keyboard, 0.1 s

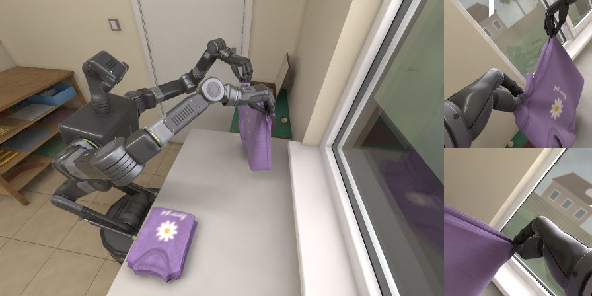R 155 356 602, 57 81 16, 78 -59 22, 0, tips 14 39 125, 21 49 125, 5 51 127, -12 46 122, -27 49 110. L 113 387 907, 39 86 -33, -66 51 55, 0, tips 18 -38 124, 22 -52 126, 7 -48 124, -12 -47 122, -28 -49 109. Base. Camera 749, 1 66 75, 100 -1 0

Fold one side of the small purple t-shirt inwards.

R> a6 f6 s3 j1 L> a5 f5 s3 i1 j1
